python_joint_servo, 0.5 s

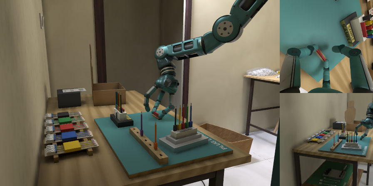R joints 54 29 48 23 -103 -4, 414 -298 41, 47 1 -88, 45 -86 23, 48, tips 0 -35 152, 23 14 150, -30 17 152. Torso joints 800. Base. Camera 779 470 302, -36 -91 -21, -93 37 -1
arm.servo_j([0.951, 0.507, 0.840, 0.401, -1.796, -0.064])
arm.gripper.move(0.048)
arm.move_thumb(0.000, -0.035, 0.152)
arm.move_index(0.023, 0.014, 0.150)
arm.move_middle(-0.030, 0.017, 0.152)
torso.move(0.800)
base.move(0.000, 0.000, 0.000)

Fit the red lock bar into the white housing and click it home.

arm.servo_j([0.950, 0.489, 0.918, 0.407, -1.850, -0.039])
arm.gripper.move(0.032)
arm.move_thumb(0.000, -0.027, 0.151)
arm.move_index(0.022, 0.013, 0.150)
arm.move_middle(-0.024, 0.014, 0.151)
